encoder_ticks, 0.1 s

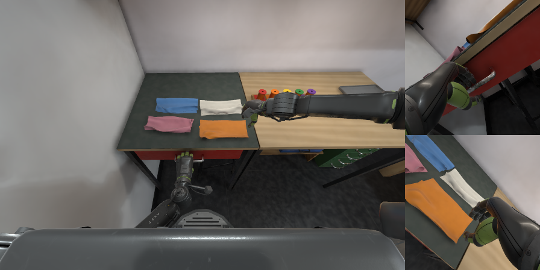R joints 103 51 -123 111 -133 42 -110, 517 -201 928, 6 1 -100, 97 25 6, 38, tips 15 21 124, 21 73 125, 4 73 125, -13 74 121, -28 75 110. L joints -10 13 -42 99 -65 -44 78, 406 63 734, 54 0 -84, -84 0 -54, 30, tips 15 -24 124, 21 -69 125, 4 -69 125, -13 -70 121, -28 -72 110. Torso joints 447. Base. Head 0 54. Camera 95 -1 1406, 58 0 -81, 0 -100 0
3215,2634,644,3313,533,2524,791,38,15,21,124,21,73,125,4,73,125,-13,74,121,-28,75,110,1935,2193,1567,3178,1306,1542,2940,30,15,-24,124,21,-69,125,4,-69,125,-13,-70,121,-28,-72,110,447,0,0,2048,2048,2667

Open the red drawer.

3215,2634,644,3314,533,2524,791,38,15,20,124,21,73,125,4,73,125,-13,74,121,-28,75,110,1936,2193,1567,3178,1306,1543,2940,29,15,-27,124,21,-67,125,4,-67,125,-13,-68,121,-27,-70,110,447,0,0,2048,2048,2667
